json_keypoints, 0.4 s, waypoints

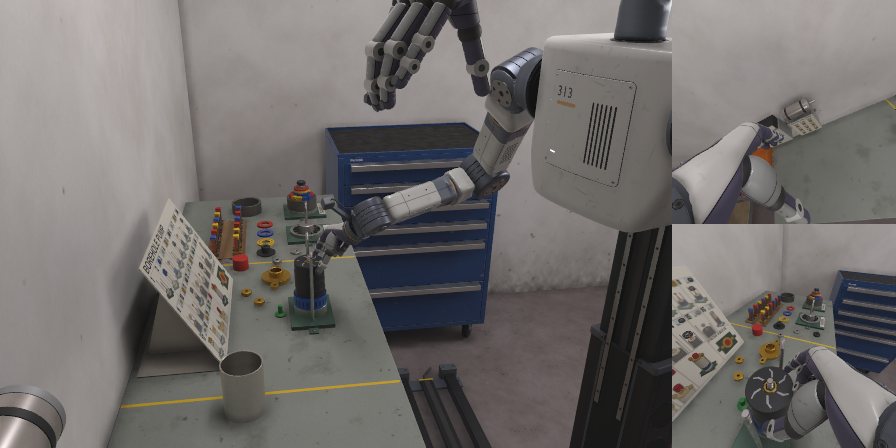R 384 -536 952, 51 -15 -85, -26 -97 1, 52, tips 15 1 124, 15 92 126, 6 43 74, -10 41 64, -22 39 58. L 530 191 1496, 0 0 -100, -100 0 0, 96, tips 15 12 123, 21 -106 124, 4 -106 125, -13 -107 122, -28 -104 102. Base. Camera 823 665 1589, -35 -85 -39, -92 38 -1
{"right": {"points": [322.2, -517.7, 1053.5, 393.1, -501.1, 951.6, 374.3, -570.3, 952.5], "thumb": [14.8, 1.1, 124.4], "index": [14.9, 92.4, 125.6], "middle": [6.0, 43.2, 73.8], "ring": [-9.8, 40.5, 64.2], "little": [-21.6, 39.0, 57.6]}, "left": {"points": [530.5, 191.2, 1616.2, 472.4, 190.9, 1496.2, 588.4, 191.1, 1496.2], "thumb": [15.1, 12.0, 123.1], "index": [21.1, -105.6, 124.2], "middle": [4.0, -106.2, 125.3], "ring": [-12.5, -106.9, 121.5], "little": [-28.1, -104.4, 102.2]}, "base": [0.0, 0.0, 0.000]}

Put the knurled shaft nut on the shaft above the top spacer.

{"right": {"points": [322.2, -517.7, 1084.9, 393.1, -501.1, 983.0, 374.4, -570.3, 984.0], "thumb": [14.8, 0.7, 124.4], "index": [15.4, 91.8, 125.6], "middle": [6.1, 43.3, 74.0], "ring": [-10.0, 40.2, 65.0], "little": [-20.6, 39.0, 59.6]}, "left": {"points": [530.4, 191.2, 1616.2, 472.5, 190.8, 1496.2, 588.5, 191.0, 1496.2]}, "base": [0.0, -0.1, 0.000]}
